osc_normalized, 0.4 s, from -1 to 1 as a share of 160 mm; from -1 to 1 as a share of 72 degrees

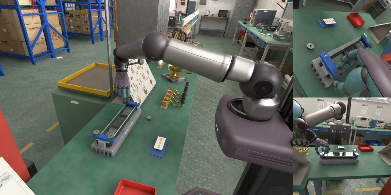R 585 -147 916, 0 -1 -100, -44 90 -1, 38, tips 15 21 124, 24 73 125, 6 74 125, -10 40 66, -22 39 60. Base. Camera 258 587 1376, 24 -84 -49, -95 -30 4

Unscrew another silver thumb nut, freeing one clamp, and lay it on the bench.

[-0.001, 0.003, -0.002, 0.006, -0.002, -0.639, 0.21, 0.000, 0.000, 0.000, 0.000, 0.000, 0.000, 0.000, 0.000, 0.000, 0.000, 0.000, 0.000, 0.000, 0.000, 0.000, 0.000, 0.000, 0.000]
